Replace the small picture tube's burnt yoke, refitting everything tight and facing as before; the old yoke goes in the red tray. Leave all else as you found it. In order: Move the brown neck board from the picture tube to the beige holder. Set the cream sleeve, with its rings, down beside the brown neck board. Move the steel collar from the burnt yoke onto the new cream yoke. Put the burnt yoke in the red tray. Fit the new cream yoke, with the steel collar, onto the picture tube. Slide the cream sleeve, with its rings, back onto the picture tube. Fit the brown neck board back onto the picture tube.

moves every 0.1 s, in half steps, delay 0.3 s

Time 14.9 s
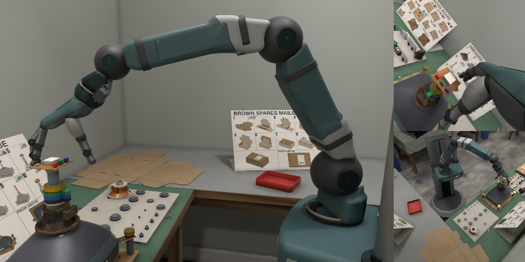C512 R427552413500600499400500493096t515488623i521606624m504606625e543488426

hold
B503500496
B512500484
B525499468
R497502506 B537498453
B546498441
R499500503 B552497433
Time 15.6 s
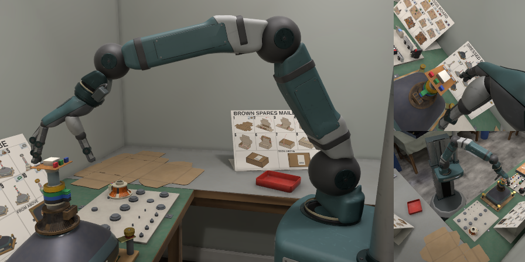C512 R423551422500600499400500498096t515488623i521606624m504606625e540488431

B557496426
B559496424
R501500502 B557496428
B552497434
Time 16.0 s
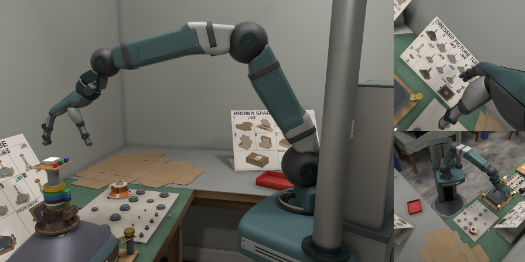C512 R410552467500600499401500517096t515488623i521606624m504606625e526488453

B545497443
B535498455
R501498497 B523499470
B511499488
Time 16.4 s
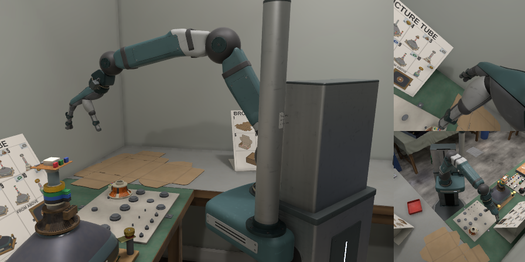C512 R404552515500600499406500535096t515488623i521606624m504606625e516488479

R501498493
hold
hold
hold
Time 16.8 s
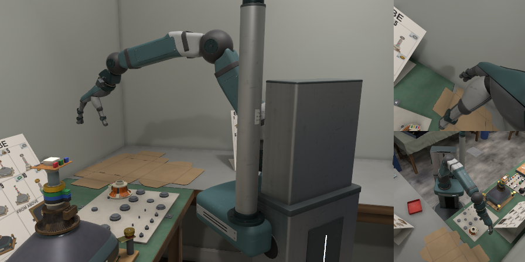C512 R404552528500600499408500540096t515488623i521606624m504606625e514488486

R501500502
hold
hold
hold
hold
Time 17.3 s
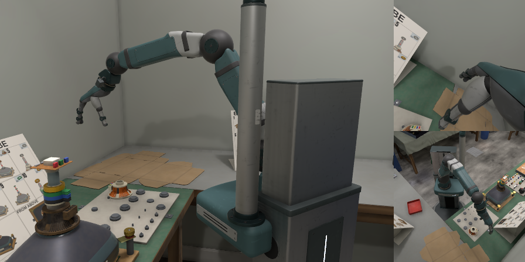C512 R404552528500600499408500540096t515488623i521606624m504606625e514488486

Rm500499500
Ri498500500m500488501
Ri496500500m500457488
Ri495500500m501442464
Rm502457455
Ri498500500m502481466
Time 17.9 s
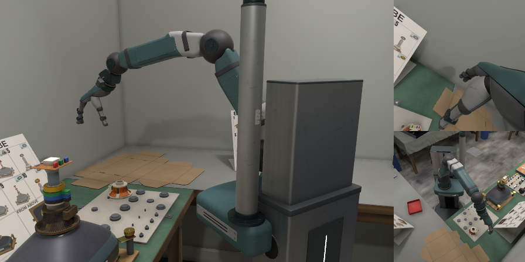C512 R405552528500600499408500540096t515488623i520606624m504598626e514488486

hold
Rm500498493
Rm500500495
R499498494500498500500t500510501i500490501
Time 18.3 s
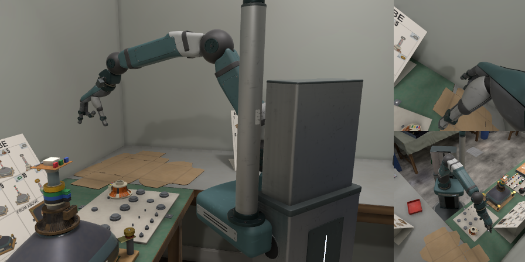C512 R405552528500600499408500540072t515488623i516605624m506544580e514488486

R496498480503492501500t500512501i500489501
R491494457507484501500t500514501i500486501
R486492435510474501500t500512500i500487500
R483490418513470502500t500513500i500487500
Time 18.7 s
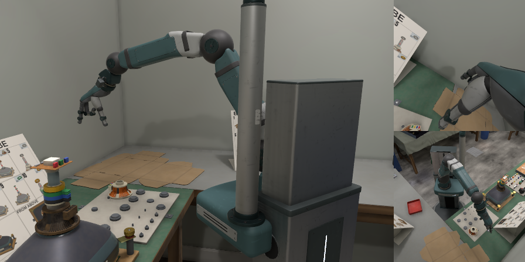C512 R404551527500600499408500539063t515493624i516599625m506544574e514488486

R484488407515466503500t500513500i500488500
R488488402516464505500t500512500i500488500
R490486401516464505500t500510500i500489500
R493488402514466506500t500509500i500495500
